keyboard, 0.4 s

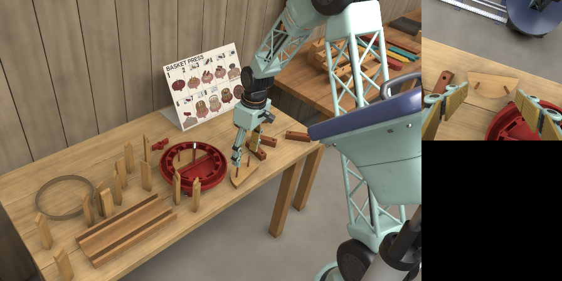R 192 980 1091, 0 100 0, -62 0 -79, 105. Base. Camera 1096, 4 64 76, 100 -6 0

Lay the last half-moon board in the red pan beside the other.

> a1 f44 s1
